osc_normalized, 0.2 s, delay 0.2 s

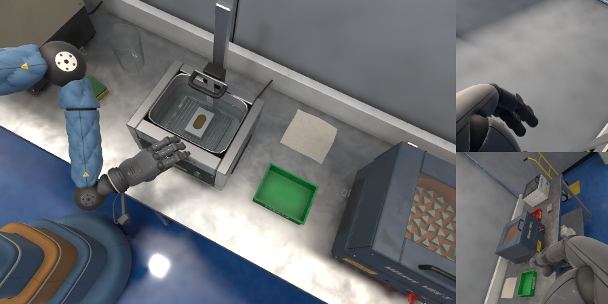R 460 -113 670, -22 95 -21, 93 13 -35, 96, tips 17 -13 122, 29 106 124, 6 107 125, -18 107 121. L 436 508 266, 34 76 -56, -39 -43 -82, 62, tips 17 -8 123, 27 -86 125, 6 -86 124, -16 -87 121. Camera 629 304 969, -10 38 -92, 89 45 8

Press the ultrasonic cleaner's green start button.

[0.002, -0.001, -0.001, 0.000, 0.000, 0.000, -1.00, 0.000, 0.000, 0.000, 0.000, 0.000, 0.000, 0.000, 0.000, 0.000, 0.000, 0.000, 0.000, 0.061, -0.117, -0.248, 0.027, 0.046, -0.071, -0.29, 0.000, 0.000, 0.000, 0.000, 0.000, 0.000, 0.000, 0.000, 0.000, 0.000, 0.000, 0.000]
